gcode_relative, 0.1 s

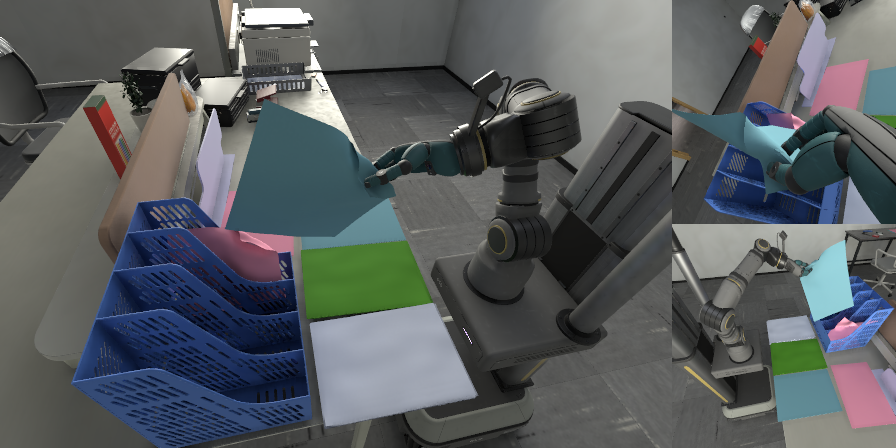R 457 91 437, 91 37 -19, 25 -86 -45, 0, tips 13 34 102, 14 46 103, 6 37 53. Camera 573 419 687, -16 -71 -69, -98 20 2

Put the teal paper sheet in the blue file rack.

G91 G1 X17.5 Y-3.1 Z-2.6 A2.5 B1.9 C0.5 S0.1
